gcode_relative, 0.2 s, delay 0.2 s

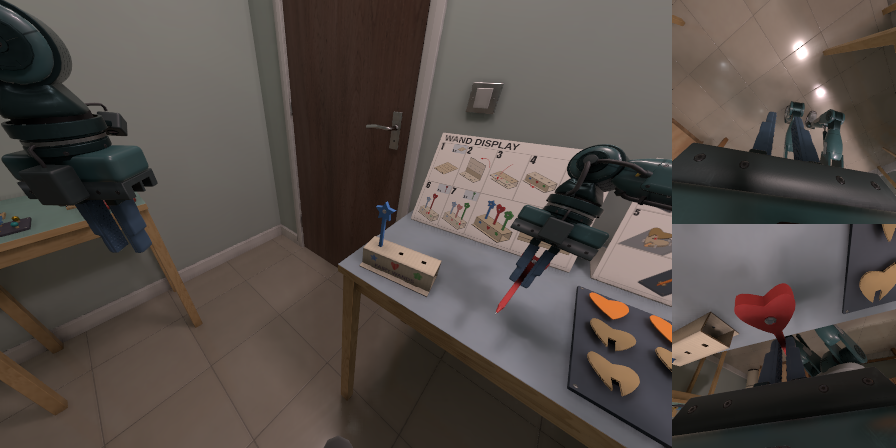R 429 -334 110, -25 38 -89, -76 -64 -6, 8. L 369 280 233, 1 1 -100, 0 -100 -1, 23. Base. Head 0 32. Camera 119 0 418, 85 1 -53, 1 -100 0

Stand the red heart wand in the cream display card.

T1 G91 G1 X28.4 Y39.7 Z21.7 A-11.9 B-13.1 C3.5 S0.1
